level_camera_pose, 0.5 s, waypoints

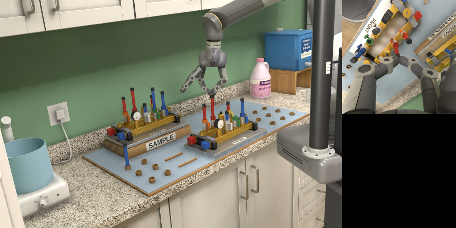R 134 391 1459, -9 100 2, -98 -9 17, 0, tips 0 -11 173, 30 116 164, 0 8 176, -30 115 164. Camera 1502, -3 31 95, 100 9 0
R533598615491600502402491517000t500500500i500500500m500500500r500500500

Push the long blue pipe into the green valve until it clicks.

R515593603491600502402491520026t500485502i500509492m500515502r500510493
